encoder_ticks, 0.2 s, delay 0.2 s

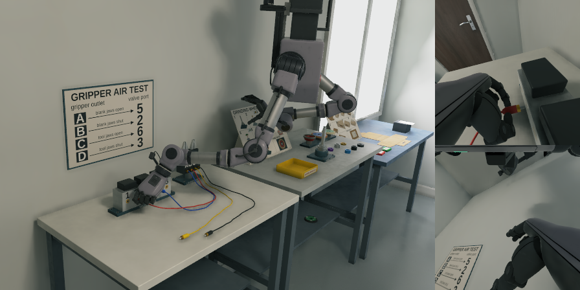R joints -60 6 139 156 -42 -135, 226 -74 305, 83 54 -17, 27 -11 96, 96, tips 15 -12 123, 26 105 124, 5 106 125, -16 106 122, -40 102 103. L joints 11 23 74 -5 -60 83, 534 518 41, 30 -17 -94, -28 -96 8, 3, tips 15 -32 108, 22 -55 110, 5 -45 63, -12 -43 56, -28 -40 51. Torso joints 577. Base. Camera -9 1887 746, 18 -94 -30, -98 -20 5
1364,2112,3629,3822,1569,507,96,15,-12,123,26,105,124,5,106,125,-16,106,122,-40,102,103,2179,2305,2892,1991,1362,2992,3,15,-32,108,22,-55,110,5,-45,63,-12,-43,56,-28,-40,51,577,0,0,2048

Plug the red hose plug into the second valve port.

1365,2114,3629,3823,1570,506,96,15,-12,123,26,105,124,5,106,125,-16,106,122,-40,102,103,2194,2294,2876,1979,1363,2990,0,17,-38,106,21,-50,107,5,-45,63,-12,-43,56,-28,-41,51,577,0,0,2048
